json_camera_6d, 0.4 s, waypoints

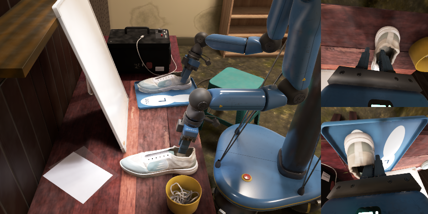R 116 -141 1467, -40 87 29, 34 44 -83, 9. L 83 149 1060, -21 78 59, -7 59 -81, 30. Base. Camera 825, 1 -80 -60
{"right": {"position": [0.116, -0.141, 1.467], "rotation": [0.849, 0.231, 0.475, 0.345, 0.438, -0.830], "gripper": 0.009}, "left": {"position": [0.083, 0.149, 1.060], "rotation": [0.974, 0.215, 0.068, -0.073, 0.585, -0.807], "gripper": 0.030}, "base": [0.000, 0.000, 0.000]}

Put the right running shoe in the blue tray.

{"right": {"position": [0.117, -0.139, 1.468], "rotation": [0.850, 0.229, 0.475, 0.345, 0.438, -0.830], "gripper": 0.000}, "left": {"position": [0.080, 0.162, 1.069], "rotation": [0.974, 0.217, 0.069, -0.073, 0.585, -0.808], "gripper": 0.030}, "base": [0.000, 0.000, 0.000]}
